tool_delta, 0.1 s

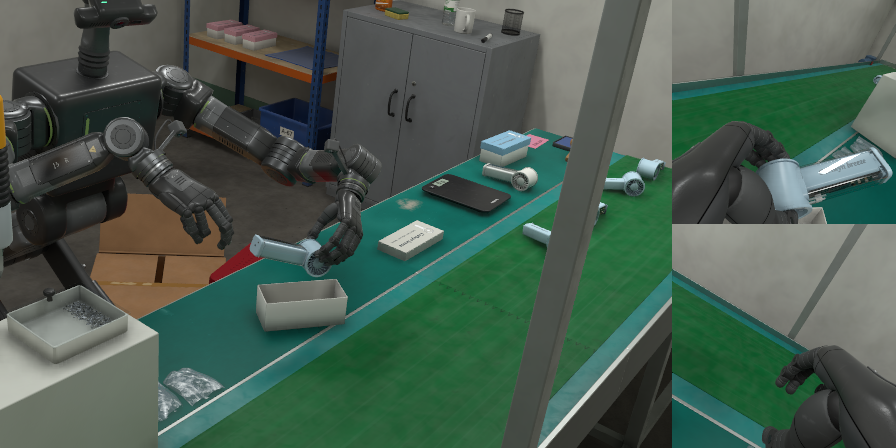R -152 691 1333, 31 95 4, 81 -24 -54, 44, tips 15 17 124, 24 76 126, 7 76 125, -10 40 66, -21 39 60. L 34 784 1516, -65 66 -38, -49 2 87, 50, tips 5 -14 123, 20 -78 125, 5 -80 126, -11 -82 121, -28 -74 109. Camera 965, 4 43 90, 100 -10 0

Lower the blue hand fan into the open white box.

R501500500500500500499t500501500i500500500m500500500r500500500l500500499 L496503494498481502485t506468493i500516497m499510498r500504500l500500500
